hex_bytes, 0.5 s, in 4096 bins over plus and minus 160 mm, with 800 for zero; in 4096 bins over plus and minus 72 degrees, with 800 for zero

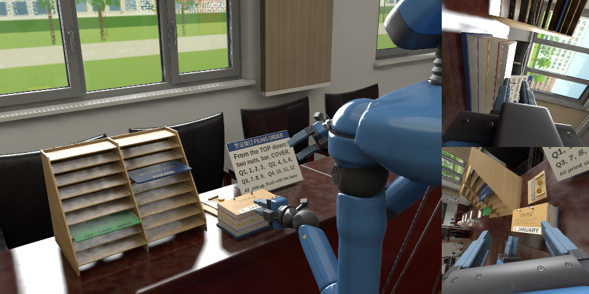R 250 478 1472, -86 51 0, 42 69 59, 94. L 107 628 1336, -54 12 83, -7 -99 10, 20. Base. Camera 1509, -1 30 95, 100 3 0

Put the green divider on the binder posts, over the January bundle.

800800800800800800000DBE88C8CA7F182C7FEC88800800800
